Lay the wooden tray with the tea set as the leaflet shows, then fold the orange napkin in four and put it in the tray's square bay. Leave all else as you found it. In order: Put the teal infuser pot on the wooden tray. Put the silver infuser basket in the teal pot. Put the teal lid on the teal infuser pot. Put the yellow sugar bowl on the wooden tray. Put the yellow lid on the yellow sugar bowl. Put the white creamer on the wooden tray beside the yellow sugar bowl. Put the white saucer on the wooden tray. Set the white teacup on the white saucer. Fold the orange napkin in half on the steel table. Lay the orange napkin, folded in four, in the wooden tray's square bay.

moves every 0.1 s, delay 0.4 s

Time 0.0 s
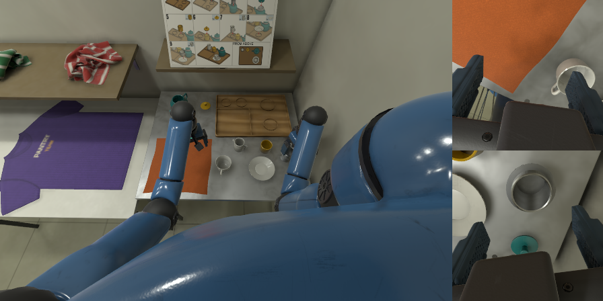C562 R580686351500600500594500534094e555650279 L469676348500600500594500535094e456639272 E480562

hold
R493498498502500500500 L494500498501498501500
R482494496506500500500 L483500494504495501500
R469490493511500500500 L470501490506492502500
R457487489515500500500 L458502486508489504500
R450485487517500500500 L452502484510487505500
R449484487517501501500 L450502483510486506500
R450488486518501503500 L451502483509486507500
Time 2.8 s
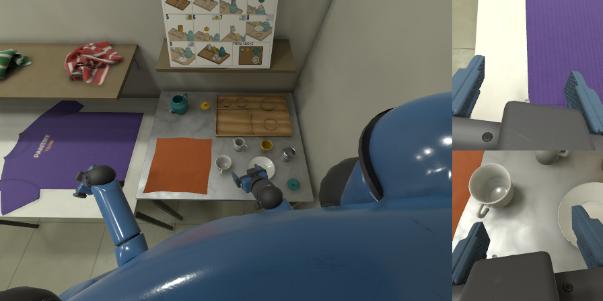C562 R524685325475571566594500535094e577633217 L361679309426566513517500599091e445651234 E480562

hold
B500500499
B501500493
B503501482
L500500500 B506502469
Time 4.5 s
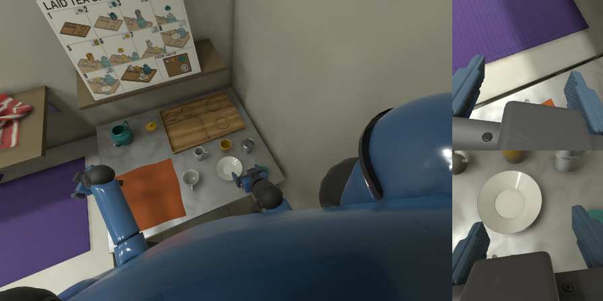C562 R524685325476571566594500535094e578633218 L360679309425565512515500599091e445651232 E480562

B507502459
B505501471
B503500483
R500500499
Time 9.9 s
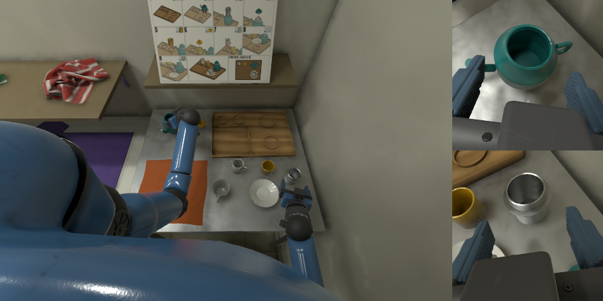C558 R573677323526554580595500468082e560647196 L441669405450565557575500566091e461647294 E519557

Re500513503 Le501511504
Re500511502 Le500508503
hold
R500501500e500505501 L500500500e500503502
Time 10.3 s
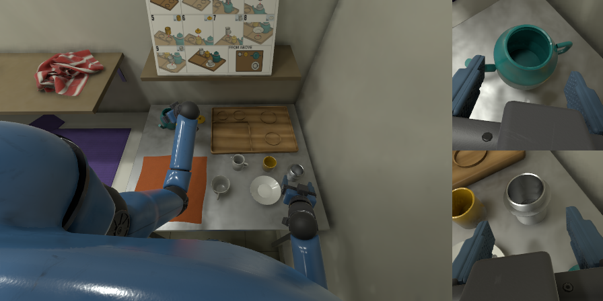C558 R573668323526554580595500468082e560647197 L441660406450565557575500566091e461646296 E519557

hold
hold
hold
hold
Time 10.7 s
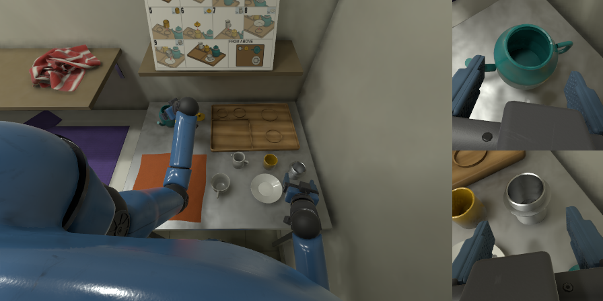C558 R573664323526554580595500468082e560648198 L441656405450565557575500566091e461645298 E519557

L492502508
L485504516
L481506521
L481508521
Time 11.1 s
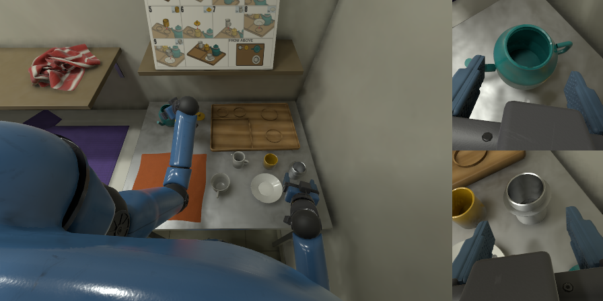C558 R573663323526554580595500468082e560648198 L441655406450565557575500566091e461645298 E519557

L485510517
L490509511
L495505505
hold
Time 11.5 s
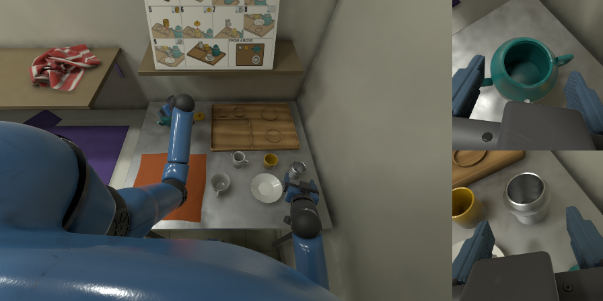C558 R573663323526554580595500468082e559648198 L435657412450565557575500566091e460643302 E519557

L500500499
L500500499500500500460
hold
L500500500
